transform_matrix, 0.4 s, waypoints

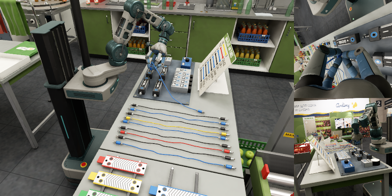R 409 112 980, -28 -58 -76, 87 18 -46, 11, tips 0 -20 157, 9 0 153, 0 10 153, -15 0 156. Base. Camera 572 -1043 1584, -14 80 -59, 99 17 -1
matrix: -0.407 0.871 -0.276 0.409 0.790 0.184 -0.584 0.112 -0.458 -0.456 -0.763 0.980; gripper: 0.011; thumb: 0.000 -0.020 0.157; index: 0.009 0.000 0.153; middle: 0.000 0.010 0.153; ring: -0.015 0.000 0.156
base: 0.000 0.000 0.000

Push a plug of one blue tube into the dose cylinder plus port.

matrix: -0.408 0.871 -0.273 0.409 0.793 0.190 -0.579 0.111 -0.453 -0.453 -0.768 0.981; gripper: 0.000; thumb: 0.000 -0.014 0.154; index: 0.010 0.000 0.153; middle: 0.000 0.011 0.153; ring: -0.011 0.000 0.153
